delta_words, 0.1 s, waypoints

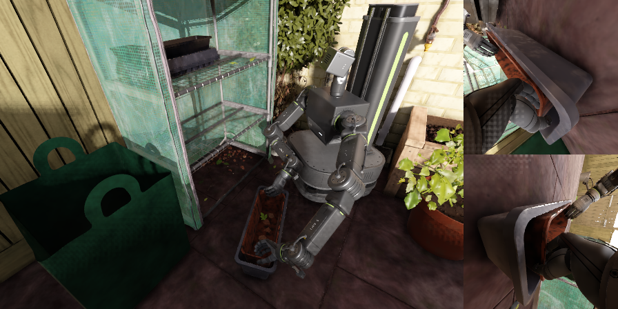R 156 835 838, -71 68 20, -16 12 -98, 0, tips 13 35 104, 17 47 105, 4 44 105, -10 39 102, -23 43 92. L 74 841 487, -80 59 -8, -12 -29 -95, 21, tips 13 -23 104, 17 -56 105, 3 -58 105, -10 -59 102, -23 -61 91. Camera 962, -2 57 82, 100 4 0

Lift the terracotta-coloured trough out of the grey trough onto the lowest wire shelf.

R right 0 tipaway 0t497515493i499492497m500494497r500499499l500501500 L down 5 tipnear 1 open 4t500503501i500497500m500499500r500500500l500500500
